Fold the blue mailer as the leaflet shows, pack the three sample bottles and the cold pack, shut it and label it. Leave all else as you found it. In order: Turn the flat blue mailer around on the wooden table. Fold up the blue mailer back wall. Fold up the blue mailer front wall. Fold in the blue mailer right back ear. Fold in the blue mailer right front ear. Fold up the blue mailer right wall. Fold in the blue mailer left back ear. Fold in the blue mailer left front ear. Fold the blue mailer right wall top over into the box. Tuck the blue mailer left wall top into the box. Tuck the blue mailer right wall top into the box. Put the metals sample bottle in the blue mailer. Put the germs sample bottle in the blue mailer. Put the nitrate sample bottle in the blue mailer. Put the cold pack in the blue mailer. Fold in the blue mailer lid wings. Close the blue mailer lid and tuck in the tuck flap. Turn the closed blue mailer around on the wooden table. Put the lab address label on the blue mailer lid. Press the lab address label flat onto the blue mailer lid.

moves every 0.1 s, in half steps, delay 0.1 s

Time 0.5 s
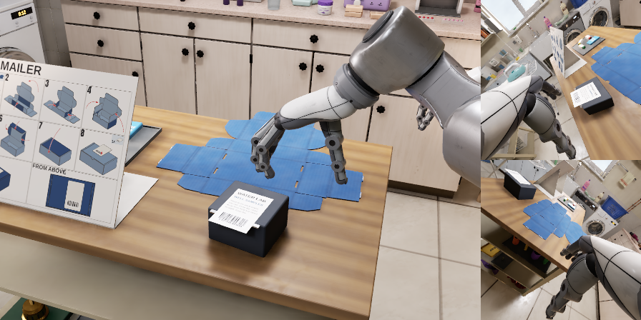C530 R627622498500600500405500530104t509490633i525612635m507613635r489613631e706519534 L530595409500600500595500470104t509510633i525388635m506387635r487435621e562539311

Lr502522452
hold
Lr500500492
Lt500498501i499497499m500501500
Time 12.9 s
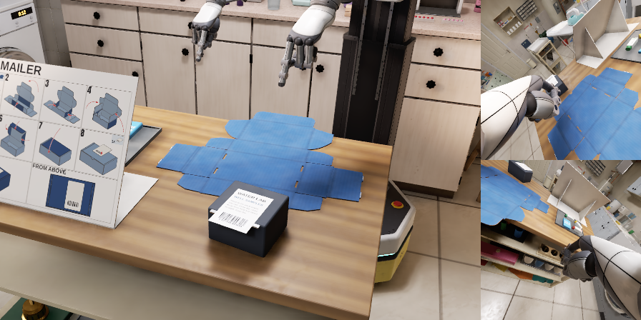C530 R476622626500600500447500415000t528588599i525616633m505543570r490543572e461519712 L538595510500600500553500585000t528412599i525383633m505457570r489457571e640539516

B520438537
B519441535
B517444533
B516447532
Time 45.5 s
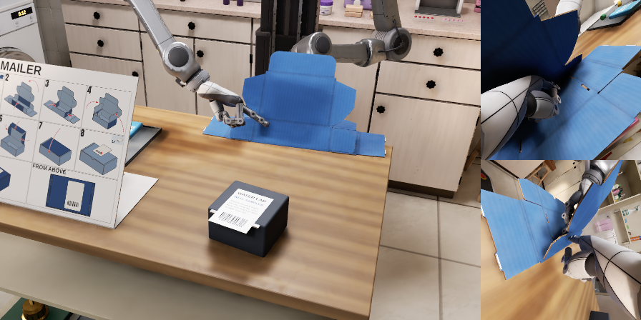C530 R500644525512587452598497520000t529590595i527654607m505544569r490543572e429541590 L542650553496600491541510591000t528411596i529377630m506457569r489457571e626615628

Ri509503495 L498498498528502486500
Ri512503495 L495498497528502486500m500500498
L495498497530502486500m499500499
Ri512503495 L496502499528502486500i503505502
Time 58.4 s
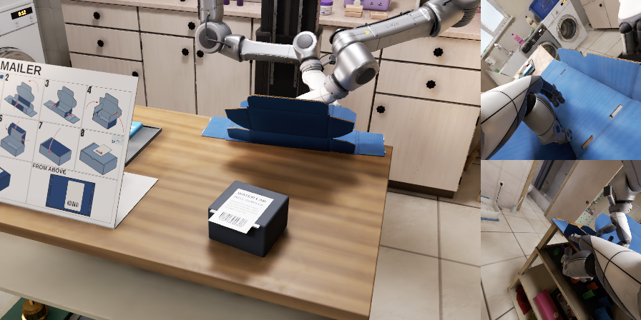C530 R570657578504598480523480405000t529590595i529655605m505544569r490543572e484618653 L549645529495599488591500459056t513485634i525414635m507413635r489457571e644566564

R493500485 L501500506498494500500
R495500487 L501502504500492500500
R495502487 L501502504500492500500
R495502487 L499500504500492500500
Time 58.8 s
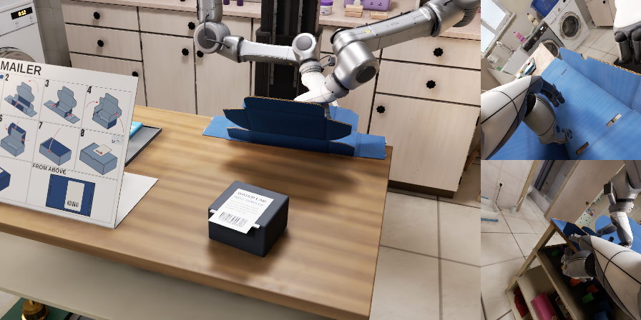C530 R569657574504598480523479405000t529590595i529655605m505544569r490543572e484617651 L550645529495599487593500464056t513485634i525414635m507413635r489457571e645566565

R495502487 L499502504500494500500
L499508504500496500500
R500500502 L499514504
R504500520 L500516502
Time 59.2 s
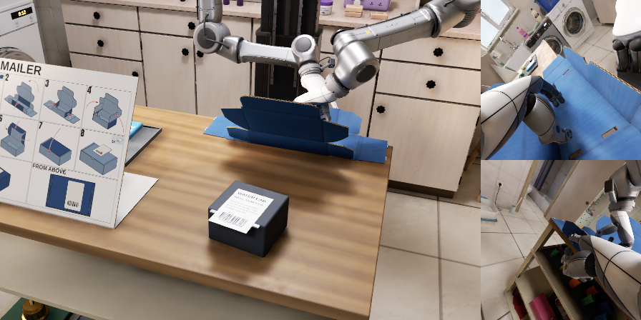C530 R568658572505598480523479405000t529590595i529655605m505544569r490543572e484617650 L550646530496599488595500468056t513485634i525414635m507413635r489457571e646568566

R505502534 L502516502
R503502526 L502516502
R502502510 Li500498500
L502516502i501498501
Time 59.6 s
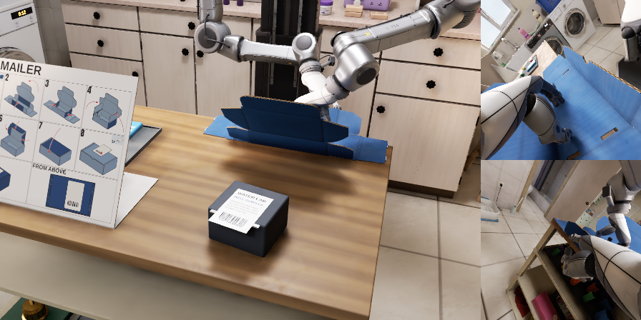C530 R570657577505598480523479405000t529590595i529655605m505544569r490543572e484618653 L549646530494599488595502468055t513485634i525415635m507413635r489457571e646568566

Li501497501
Ri499493508
hold
Ri499493507 L502516502i501496501
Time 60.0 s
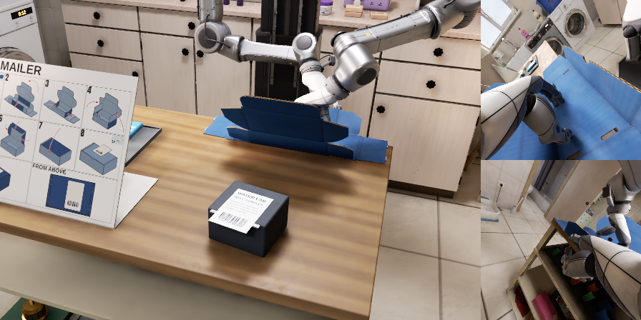C530 R570657577505598480523479405000t529590595i529652609m505544569r490543572e484618653 L549646530494599488595502468055t513485634i525415635m507413635r489457571e646568566

Ri499491508
hold
Ri499495505 Li501495501
Ri499495505
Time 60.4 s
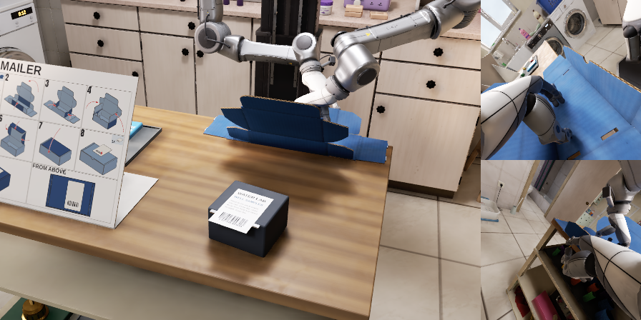C530 R570657577505598480523479405000t529590595i527641619m505544569r490543572e484618653 L549646530494599488595502468055t513485634i526415635m507413635r489457571e646568566

Ri499493506 Li501495502
Ri499491506 Li501494502
Ri499492505
Ri499489507
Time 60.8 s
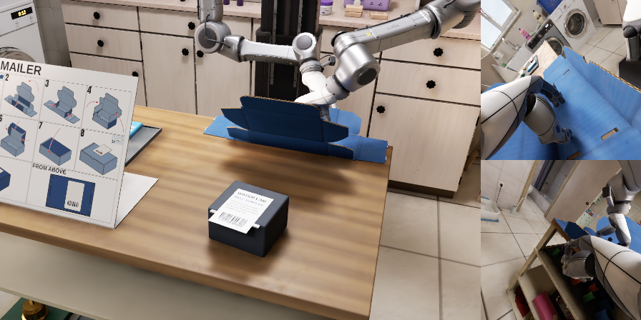C530 R570657577505598480523479405000t529590595i526631626m505544569r490543572e484618653 L549646530494599488595502468055t513485634i526415636m507413635r489457571e646568566

Ri499488506 Li501493500
Ri499489505
Li501492500
hold
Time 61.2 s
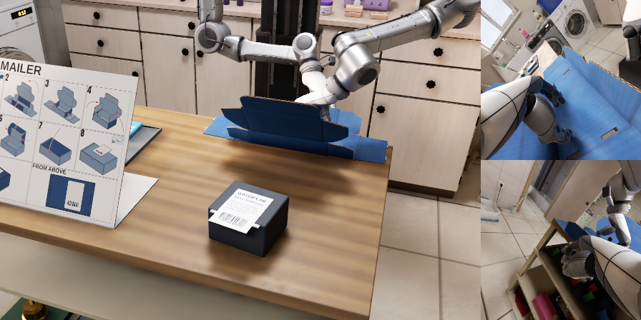C530 R570657577505598480523479405000t528589596i525619632m505544569r490543572e484618653 L549646530494599488595502468055t513485634i526415636m507413635r489457571e646568566

R473488508504500497500
R426462519509500496500e432502516
R394446528513500493500e404498522
R386442530513500493500e399492525
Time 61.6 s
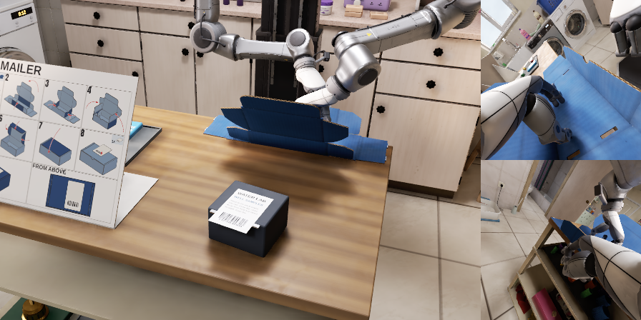C530 R560652579507598484523483404000t528589596i525619632m505544569r490543572e472618657 L550646530494599488595502468056t513485634i526414635m507413635r489457571e646568566

R388442529515500493500e403486524 Li500492500
R388442529515500493500e402480522
R385442528515502493500e401472523
R385442526515502495500e400466521 L500516502i501492501
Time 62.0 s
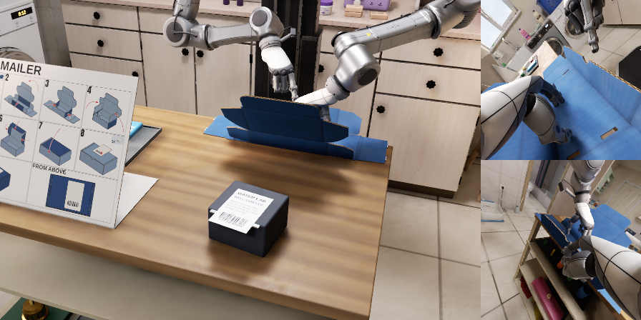C530 R535638586514599494522491403000t528589596i525619632m505544569r490543572e450613663 L550646530494599488595502467056t513485634i525414635m507413635r489457571e646568566

R380456513521500492500e391452508
R375476487532500485500e379434488 Li501491501
R374488463537500482500
R376496446539500480500
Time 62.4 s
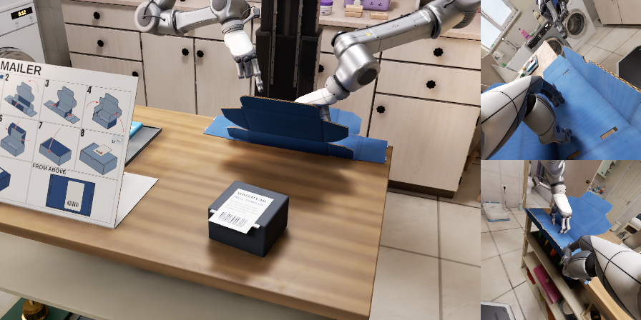C530 R509630588523597512522507403000t528589596i525619632m505544569r490543572e424600662 L550646530494599488595502468056t513485634i525414635m507413635r489457571e646568566

R395504426535500481500
R424510397525502485500
R444516379520502490500
R454518375519502492500 Li501490501
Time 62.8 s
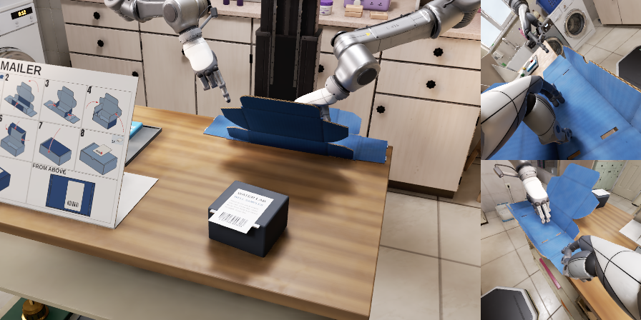C530 R490631570535587534524526407000t528589596i525619632m505544569r490543572e414586645 L549646530494599488595502467055t513485634i526414635m507413635r489457571e646568566

R459520374516502490500
R466522374514502491500
R502526393511502494500
R562530426
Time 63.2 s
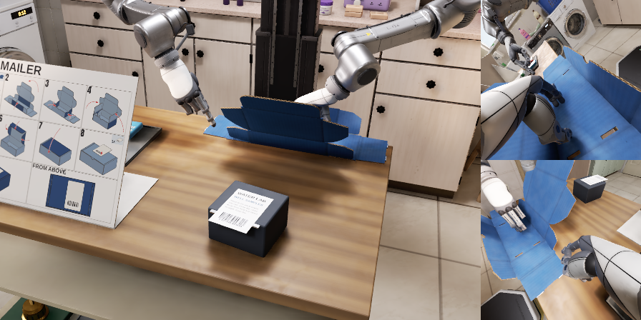C530 R483636541542578546527538411000t528589596i525619632m505544569r490543572e422581622 L549646530494599488595502467055t513485634i526414635m507413635r489457571e646568566

R578526461
R544512487 Li500489500
hold
hold
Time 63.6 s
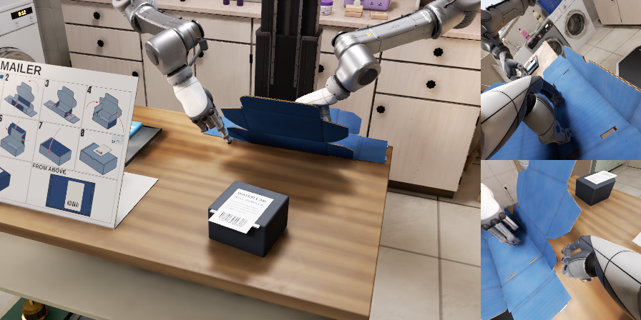C530 R494639535542578546526538411000t528589596i525619632m505544569r490543572e430583615 L550646530494599488595502467056t513485634i525413635m507413635r489457571e646568566

hold
Li501489501
R501502506
R508496527498500502500
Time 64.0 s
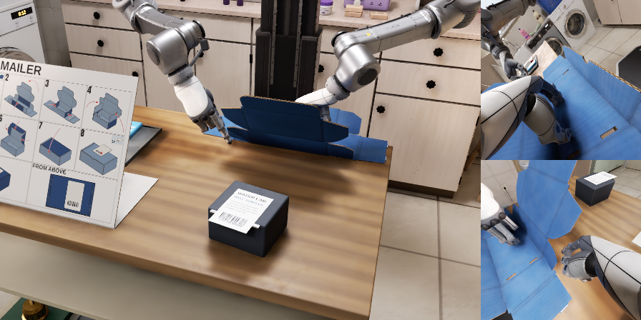C530 R494639535542579545526538411000t528589596i525619632m505544569r490543572e430583616 L550646530494599488595502467056t513485634i525413635m507413635r489457571e646568566

R514490548497500507500
R521486551493500516500
R525484540491498524500
R526486529490496529500i501496502
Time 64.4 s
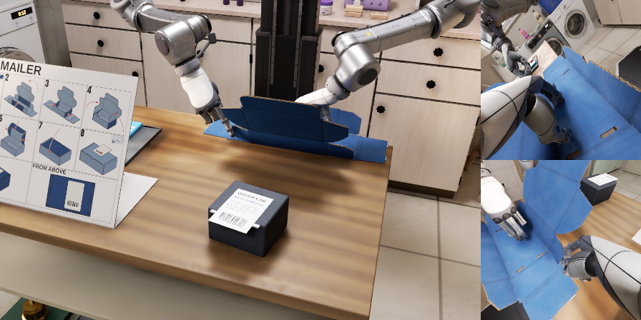C530 R497636544534584542523536409000t528589596i525619632m505544569r490543572e426585621 L550646530494599488595502467056t513485634i526414636m507413635r489457571e646568566

R527488523490494531500i501493503
R528490519490494531500i502490504
R530492514488494531500i502489504
R533496513488494531500i502488503
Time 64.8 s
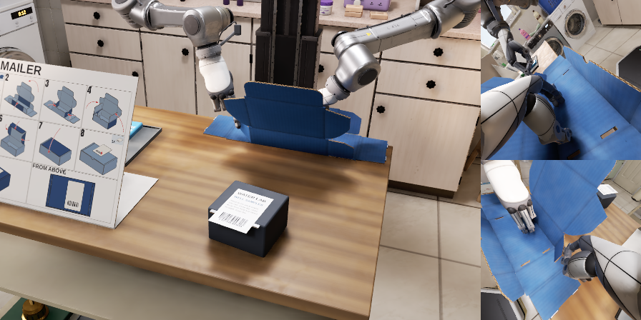C530 R502634548512593535517533407000t528588598i525616634m505543570r490543572e430585618 L550646530494599488595502467056t513485634i526414636m507413635r489457571e646568566

R537498513488496529500i501494502
R548506513483502518500i500499501 Li501489500
R559516510480506504500i499500500
R559526498479504498500i500502499
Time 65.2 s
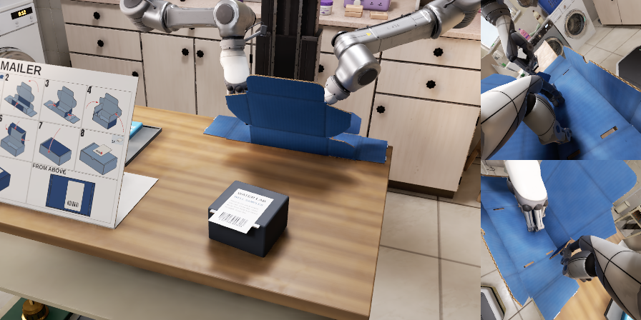C530 R510634551497597524512524404000t528587598i525616634m505543570r490543572e438589615 L550646530494599488594502467056t513485634i526414636m507413635r489457571e646568566

R552534485479500496500
R541542471479498498500 Li501489500
R527542464481498498500i502503499e525514501
R512528477i503504498
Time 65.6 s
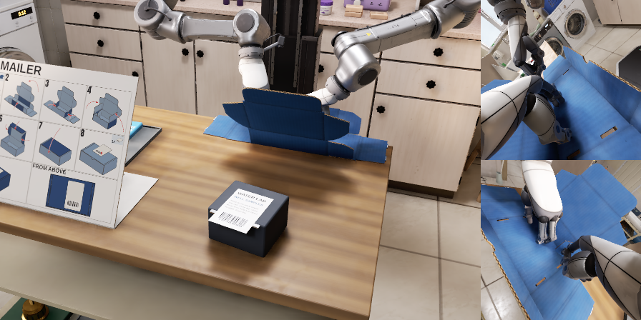C530 R521641545498600509511509401000t528587598i525616633m505543569r490543572e446594616 L550646530494599488595502467056t513485634i526413635m507413635r489457571e646568566

R503512493496500499500
hold
Ri500501499
Ri499501500
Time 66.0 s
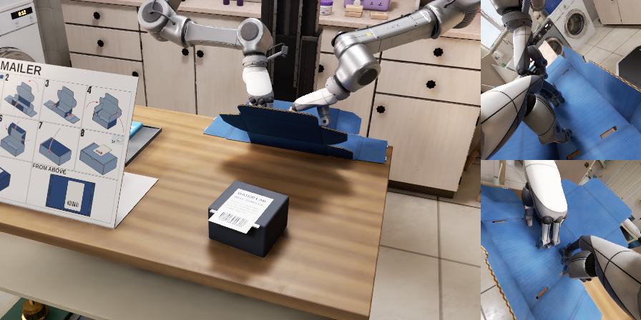C530 R522643543499600506511506401000t528588597i527619632m505544569r490543572e446594616 L550646530494599488595502467056t513485634i526413635m507413635r489457571e646568566

R502500508i498501500
R518490539i497498500
R535474572i497493503
R526450578496500499500i499493503e498512519 Li500489501
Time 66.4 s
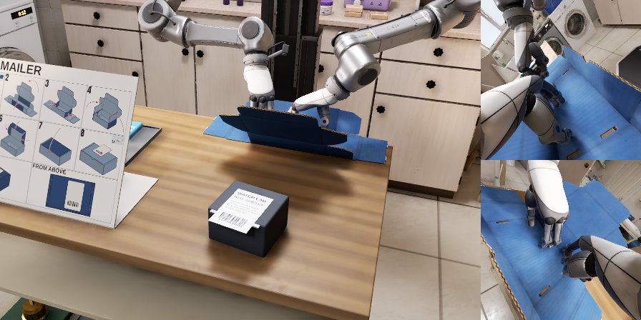C530 R525641549499600505512506401000t528588597i524618632m505544569r490543572e447597619 L550646529494599488595502467056t513485634i526413635m507413635r489457571e646568566

R506436568491498498500i501497501
R484458562479494496500i502498501
R468488562464490493500i501499501
R460504563456486493500
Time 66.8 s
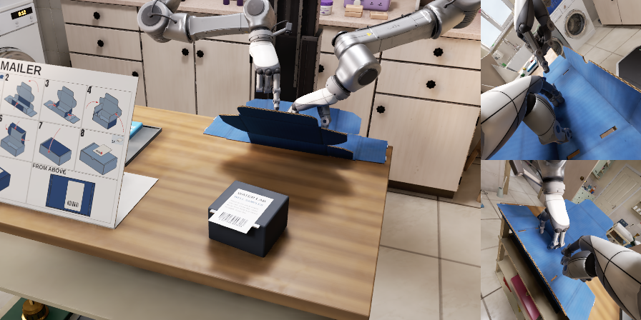C530 R526631563502600492514492401000t528588598i524617633m505544569r490543572e439599630 L550646530494599488594502467056t513485634i525413636m507413635r489457571e646568566

R459510568458486492500e426502615
R463516579470490494500e439498611 Li501489500
R470522590481494496500e455498607
R474534593e468496601
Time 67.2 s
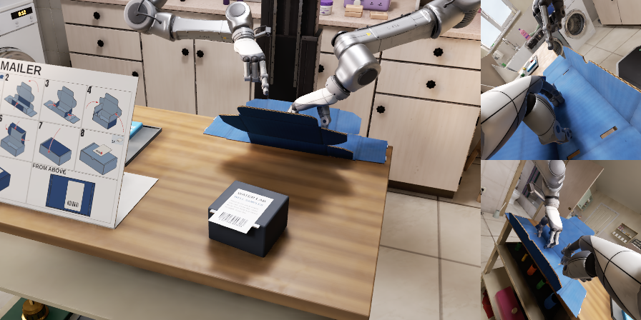C530 R518632578508594466521465409000t528588598i524617633m505544569r490543572e426600655 L550646530494599488594502467056t513485634i525414636m507413635r489457571e646568566

R477548584e477494586
R481574537e489498547
R482588483e499500506
R476554454504494501500e488488470
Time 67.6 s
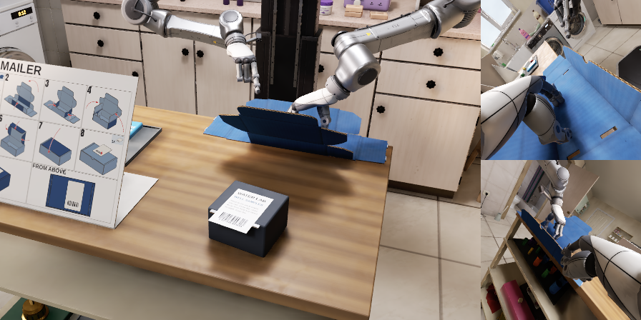C530 R513645590508593464522463410000t528588598i524617633m505544569r490543572e424599666 L550646530494599488595502467056t513485634i525414635m507413635r489457571e646568566

R470506445511488502500e468468443
R474484444515482505500e459450421
R482478444520478506500i501498501e460438404 Li501489500
R491476447524478507500e469434392
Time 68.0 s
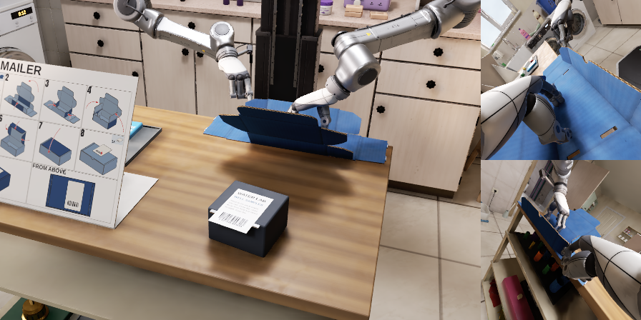C530 R508647579509596473532471410000t528588598i525616633m505544569r490543572e416590650 L550646530494599488595502467056t513485634i525413635m507413635r489457571e646568566

R500478453524480509500i501498501e483434387
R510480457525482511500
R515482462523480514500
R523486465519476512500
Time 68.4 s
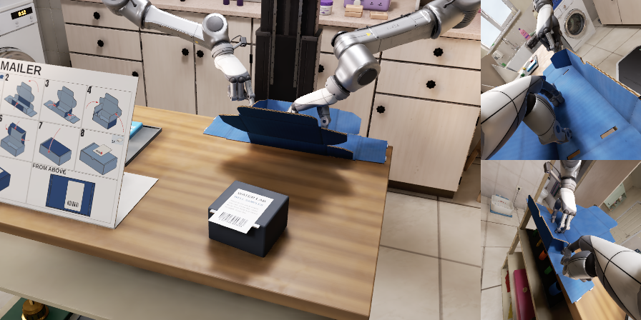C530 R508642569504600491547490412000t528588598i525615634m505544569r490543572e414575626 L550646530494599488595502467056t513485634i526413635m507413635r489457571e646568566

R530492467514474507500
R537502474507470505500i501499500
R541510483502468502500
R540516498502468500500
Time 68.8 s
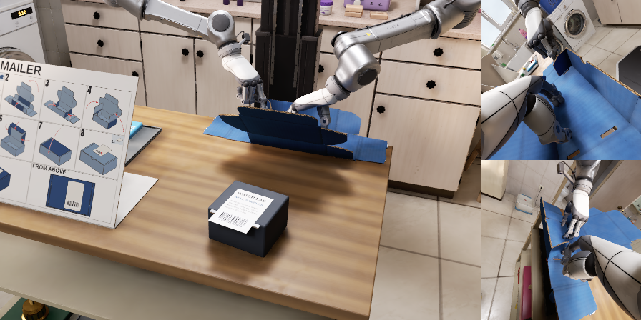C530 R515642563499600500565500424000t528588597i525615634m505544569r490543572e420567610 L550646530494599488595502467056t513485634i526413635m507413635r489457571e646568566

R535520509500470500500i501499501
R522514510500480498500i500494503
hold
hold
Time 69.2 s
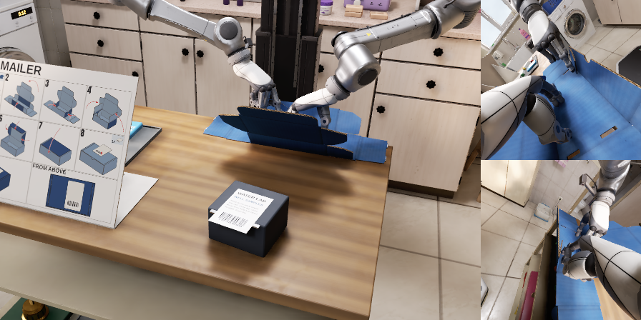C530 R522644564500600500578500437000t528587598i525615634m505544569r490543572e423565606 L550646529494599488595502467056t513485634i526413635m507413635r489457571e646568566

Ri500495502
Ri500497501
R499500496i500498501
R498494470i501500500 Li501490501
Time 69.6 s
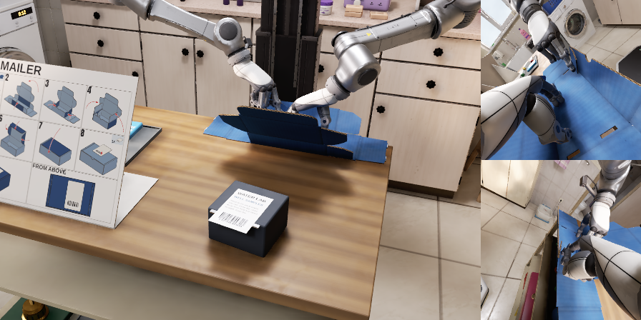C530 R521644564500600500577500437000t528587598i525615634m505543569r490543572e423565606 L550646530494599488595502467056t513485634i526413635m507413635r489457571e646568566

R499482447i501500500e515460462
R499458457
R500444482i500499500
R499460496i500499500
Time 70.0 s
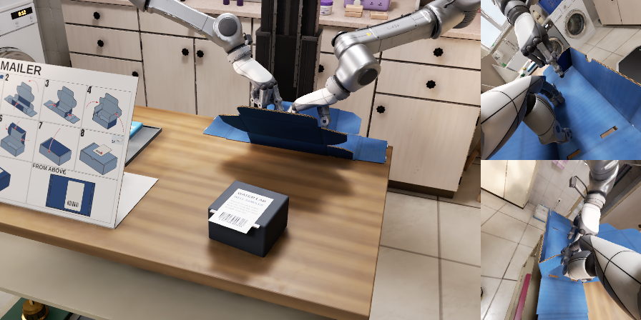C530 R521636555500600500577500437000t528587598i525617633m505543569r490543572e424556600 L550646529494599488595502467056t513485634i526413636m507413635r489457571e646567566

hold
hold
hold
R498502500
